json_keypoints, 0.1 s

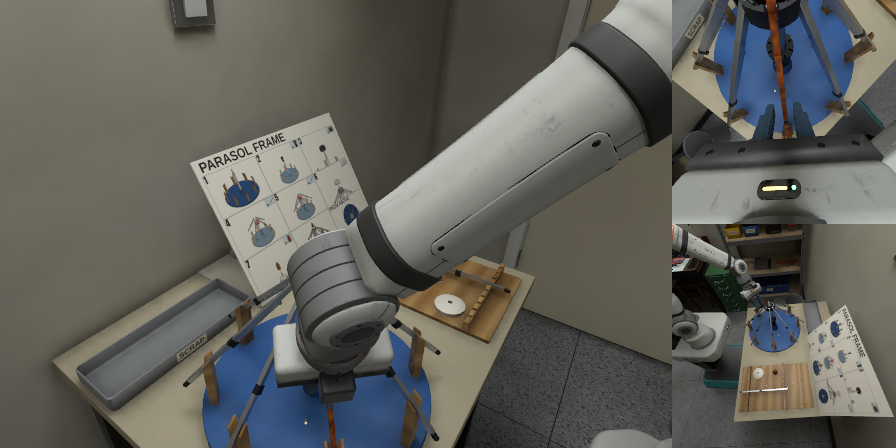R 431 162 133, 30 -25 -92, -63 -77 0, 26. Base. Camera 208 404 537, 57 -65 -50, -75 -66 1
{"arm": {"points": [395.4, 191.9, 243.8, 445.4, 180.2, 132.9, 416.2, 144.6, 133.0]}, "base": [0.0, 0.0, 0.000]}

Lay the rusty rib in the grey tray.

{"arm": {"points": [395.5, 191.9, 243.6, 437.2, 170.2, 132.8, 424.5, 154.7, 132.8]}, "base": [0.1, 0.0, 0.000]}
